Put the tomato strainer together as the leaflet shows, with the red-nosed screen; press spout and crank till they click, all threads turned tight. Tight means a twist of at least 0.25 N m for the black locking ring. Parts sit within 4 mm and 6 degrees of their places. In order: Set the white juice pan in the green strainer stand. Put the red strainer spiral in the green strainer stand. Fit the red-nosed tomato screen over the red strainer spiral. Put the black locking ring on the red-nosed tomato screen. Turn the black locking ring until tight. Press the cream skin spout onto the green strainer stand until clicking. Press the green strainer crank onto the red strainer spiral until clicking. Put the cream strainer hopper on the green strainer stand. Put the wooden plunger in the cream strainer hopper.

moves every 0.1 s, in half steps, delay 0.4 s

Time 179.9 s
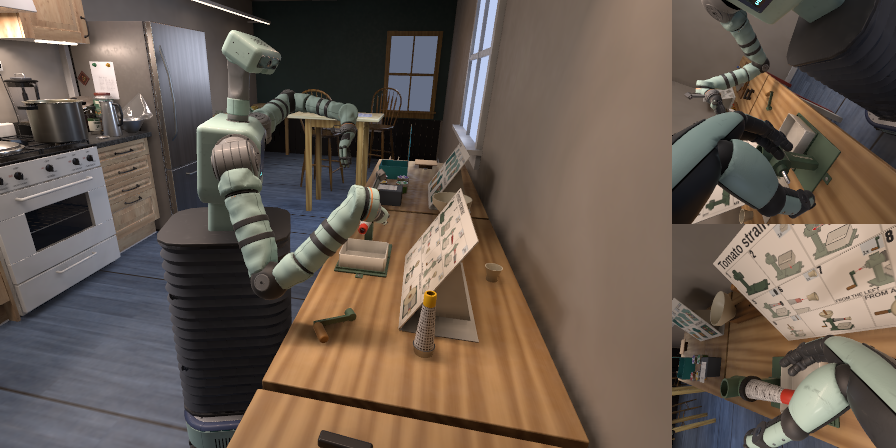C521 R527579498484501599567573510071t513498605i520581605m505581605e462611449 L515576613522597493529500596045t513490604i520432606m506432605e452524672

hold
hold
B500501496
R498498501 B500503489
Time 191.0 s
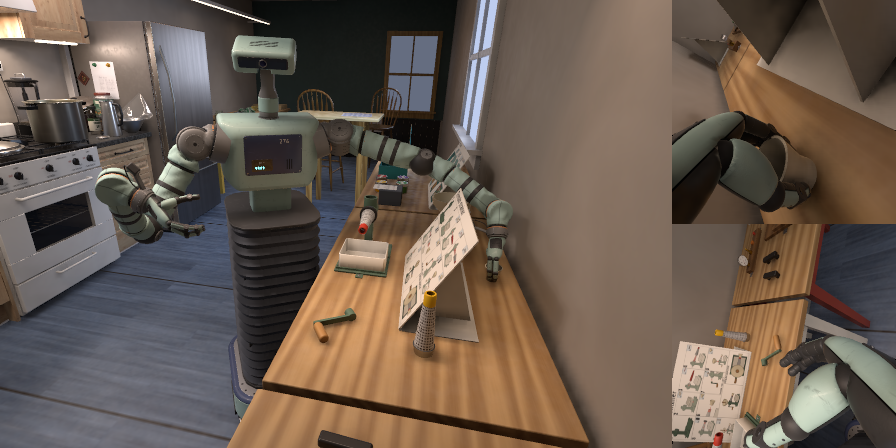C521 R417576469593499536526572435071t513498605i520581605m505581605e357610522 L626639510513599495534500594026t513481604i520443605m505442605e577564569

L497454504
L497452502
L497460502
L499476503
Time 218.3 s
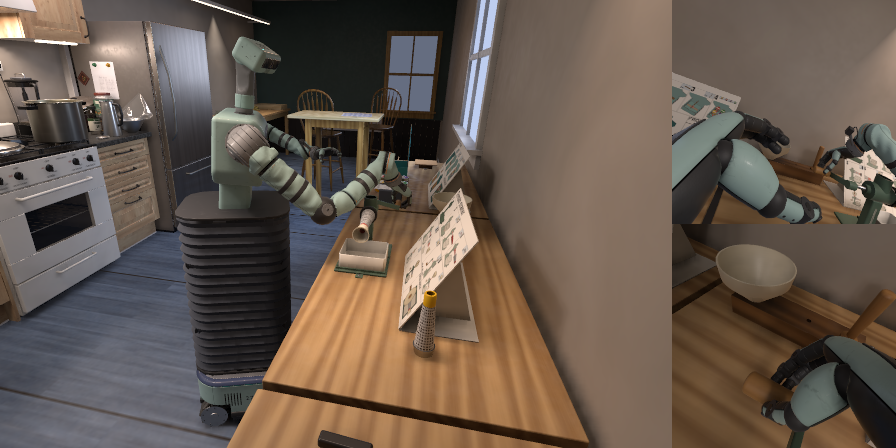C521 R564610593487587548594526480017t512524604i519554605m504554605e492598537 L498584670520524405406531488064t512499604i520422605m505423605e403557728

hold
R500496496
hold
hold
hold
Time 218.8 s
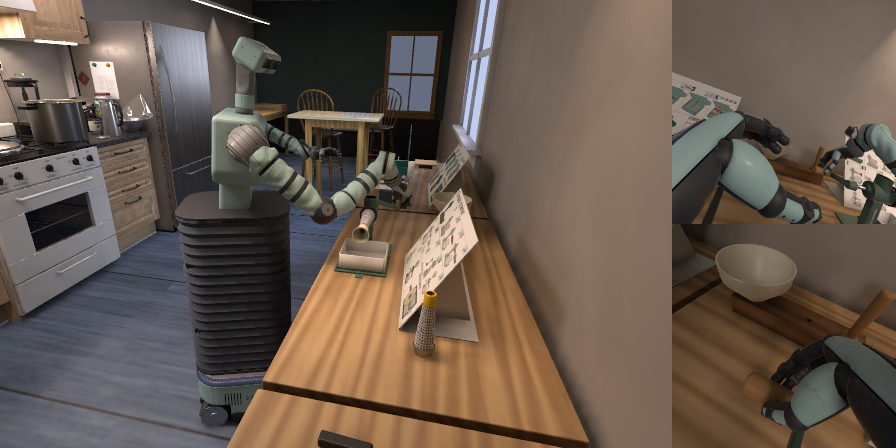C521 R564610593487587548594526480017t512524604i519554605m504554605e492598537 L498584670520524405406531488064t512499604i520422605m505423605e403557728

R496496497
L500498496498500497500
L505500493494500494500e513518499
L509500488490500490500e518526499
L514502480485500486500e526540497
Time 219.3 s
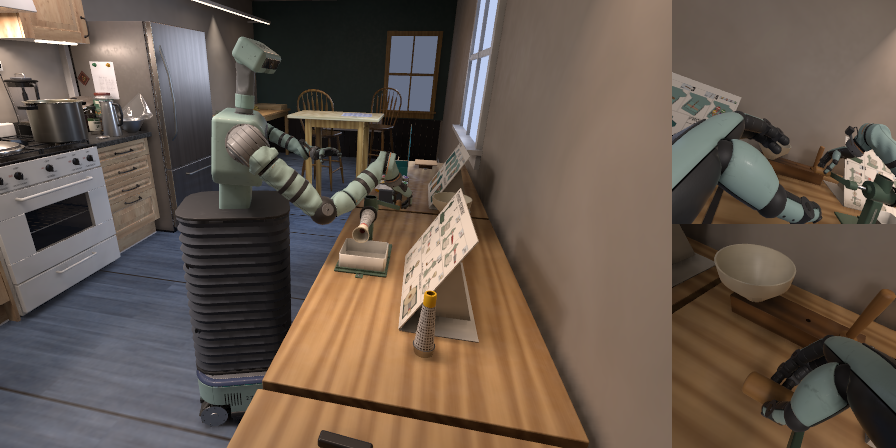C521 R564610592487587548594526479017t512524604i519554605m504554605e492598537 L498584670520524405406531488064t512499604i520422605m505423605e403557728

L519504473481500483500e536550494
L526506465480500481500e548556491
Re503496494 L533508449478502478500e564558487
L539508434478502478500e581558482
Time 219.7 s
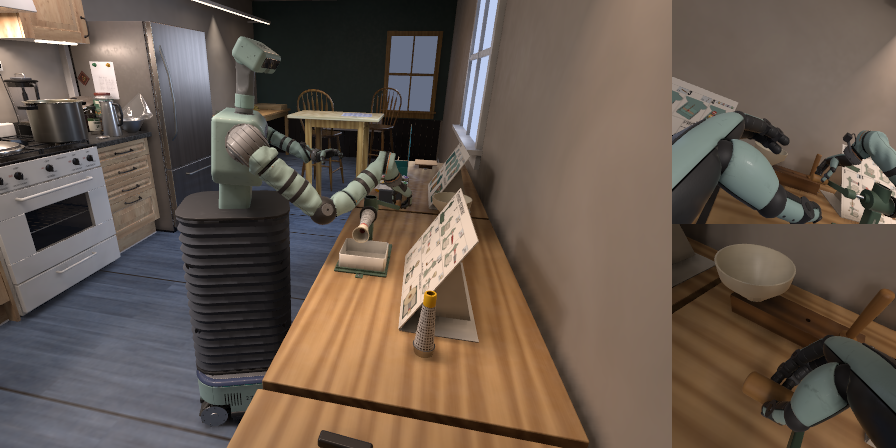C521 R564610592487587548594526479017t512524604i519554605m504554605e492598537 L500585669521519404407535487064t512499604i520422605m505423605e405561728

L542508419481500479500e596550475
L543510405484500479500e610542468
L543510393489500481500e622528459
L538512384498500485500e628508453
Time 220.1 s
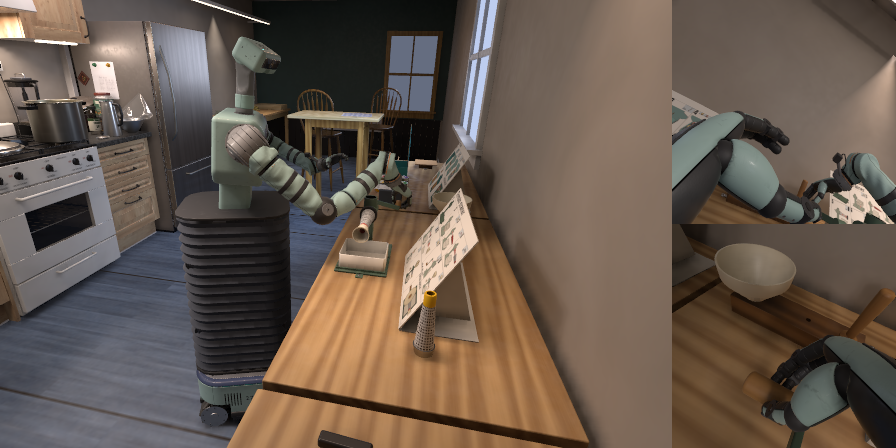C521 R564610592487587548594526479017t512524604i519554605m504554605e492598536 L507587659521497402414548480064t512499604i520422605m505423605e416573726

L531516379508500486500e628490446
L525518382519498485500e627474440
L522522393527496483500e619458435
L520526409533494481500e606446436
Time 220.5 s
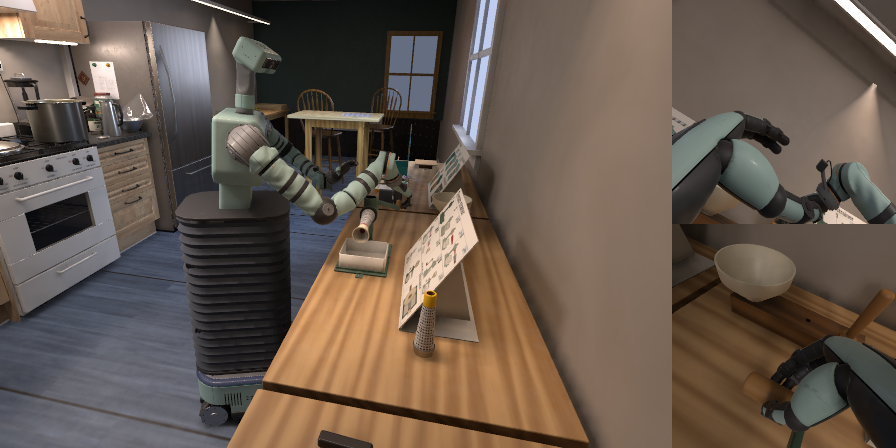C521 R564610592487587548594526479017t512524604i519554605m504554605e492598536 L517589637519482403423558474064t512499604i520422605m505423605e440583719

L519524427538494478500e593436436
L519522448541494475500e576434439
L520518466539492476500e560436443
L519512478534492479500e548442450
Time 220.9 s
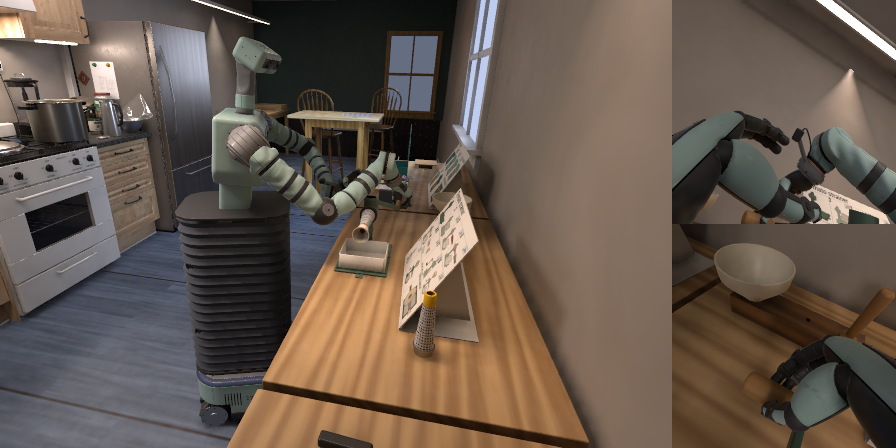C521 R564610592487587548594526479017t512524604i519554605m504554605e492598536 L523594615519490402430569480064t512499604i520422605m505423605e468578705

L518506487528494480500e535454460
L515502494521494484500e523466471
L508500498513496490500e513480481
L502498499
